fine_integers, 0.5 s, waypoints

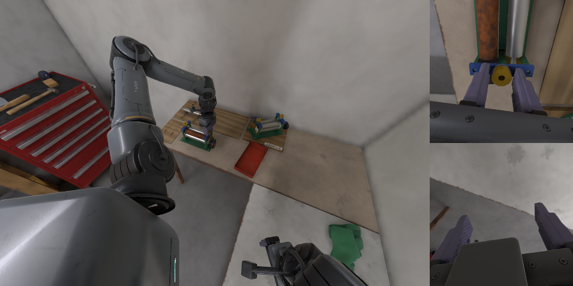R 319 24 243, 0 0 -100, 0 -100 0, 94. L 216 651 125, 1 -1 -100, 66 75 0, 35. Base. Head 82 52. Camera 171 74 753, 9 61 -79, 99 -14 0
31941,2405,24293,31411,9,6,9400,21623,65125,12519,11069,29321,-42,3467,0,0,0,14257,9115

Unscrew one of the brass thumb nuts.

31946,2397,24295,31411,9,5,9400,21706,65133,12500,24421,19604,4,3467,-5,3,-3,14235,9116
